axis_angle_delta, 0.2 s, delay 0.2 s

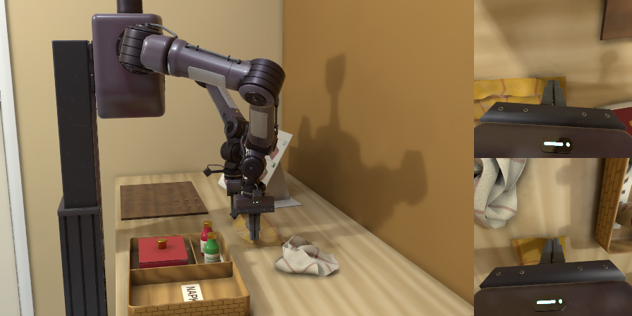R 374 -123 37, 0 0 -100, -100 4 0, 2. L 371 136 28, 0 0 -100, 20 98 0, 2. Base. Camera 5 -1583 573, 21 96 -20, 98 -22 -1

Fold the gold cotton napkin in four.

right position: 0.8 0.1 2.1; rotation: 0.10 0.99 -0.13 0.1; gripper: 0.3
left position: 0.8 -0.1 2.5; rotation: 0.34 -0.25 -0.91 0.1; gripper: 0.3
base: 0.0 0.0 0.0
